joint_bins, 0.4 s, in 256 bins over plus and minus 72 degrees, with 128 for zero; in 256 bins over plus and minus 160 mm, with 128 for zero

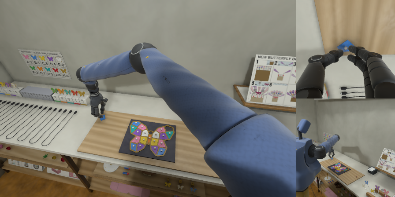R joints 94 -4 -125 54 -62 23 6, 941 104 59, 0 1 -100, -84 54 0, 13, tips 0 -18 176, 15 17 178, -15 17 178. Torso joints 776. Head -17 38. Camera 141 -27 783, 75 -23 -62, -29 -96 0

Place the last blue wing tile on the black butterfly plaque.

126 127 127 126 129 127 127 21 128 128 128 128 128 128 128 128 128 128 128 128
